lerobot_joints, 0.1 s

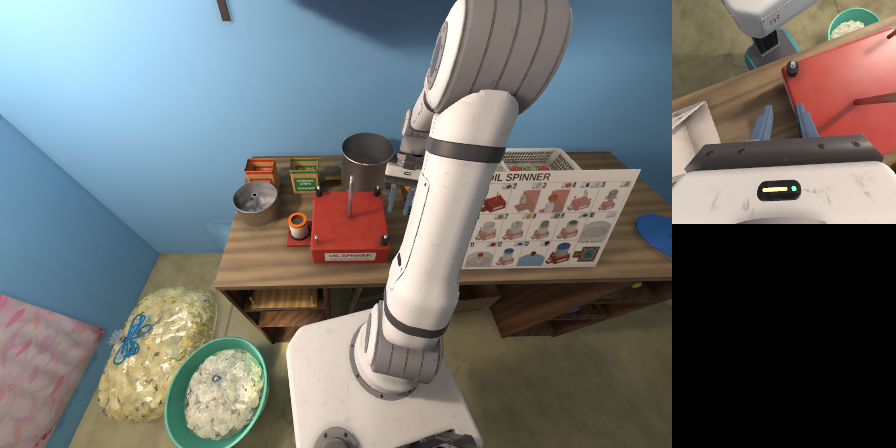R joints 25 21 114 2 74 2, 389 -146 166, -42 23 -88, 47 88 0, 32. Torso joints 505. Base. Camera -4 132 689, 59 -15 -80, -24 -97 0
{"j1.pos": 25.0, "j2.pos": 20.8, "j3.pos": 114.0, "j4.pos": 1.7, "j5.pos": 73.9, "j6.pos": 2.2, "grip.pos": 29, "t1.pos": 505.4, "forward.pos": 0.0, "left.pos": 0.0, "turn_left.pos": 0.0}

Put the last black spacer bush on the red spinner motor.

{"j1.pos": 28.7, "j2.pos": 27.4, "j3.pos": 105.1, "j4.pos": 4.5, "j5.pos": 75.7, "j6.pos": 7.1, "grip.pos": 29, "t1.pos": 505.4, "forward.pos": -0.1, "left.pos": 0.0, "turn_left.pos": 0.0}
